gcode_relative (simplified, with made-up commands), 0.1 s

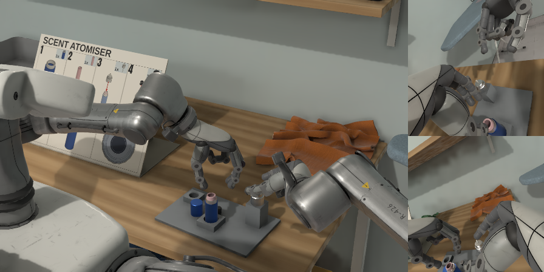R 548 -118 165, 12 85 -51, 99 -14 0, 25, tips 14 22 134, 16 79 135, 7 47 80, -11 43 71. L 576 -6 116, -1 -4 -100, -69 72 -2, 40, tips 14 -23 134, 26 -79 135, 7 -79 136, -11 -43 71. Camera -372 -555 816, 75 46 -47, 52 -86 -1

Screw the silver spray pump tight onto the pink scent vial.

T1 G91 G1 X0.1 Y-0.2 Z-0.1
T2 G91 G1 X10.1 Y-16.3 Z0.5 A0.3 B0.0 C-0.3 S40.3
